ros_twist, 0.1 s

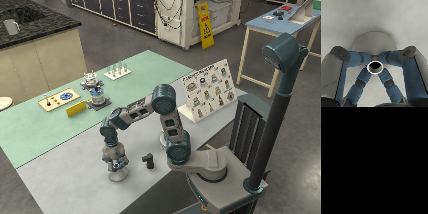R 480 -221 65, 0 0 -100, 78 -63 0, 25, tips 0 -21 155, 23 0 156, 0 23 157, -21 0 156. Base. Camera 605 634 1063, -32 -73 -61, -91 42 -2

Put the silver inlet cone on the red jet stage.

twist: {linear: {x: -0.006, y: 0.002, z: 0.062}, angular: {x: 0.00, y: 0.00, z: 0.00}}
gripper: {position: 0.009}
thumb: {thumb_x: 0.000, thumb_y: 0.000, thumb_z: 0.000}
index: {index_x: 0.000, index_y: 0.000, index_z: 0.000}
middle: {middle_x: 0.000, middle_y: 0.000, middle_z: 0.000}
ring: {ring_x: 0.000, ring_y: 0.000, ring_z: 0.000}
cmd_vel: {linear: {x: 0.000, y: 0.000}, angular: {z: 0.00}}
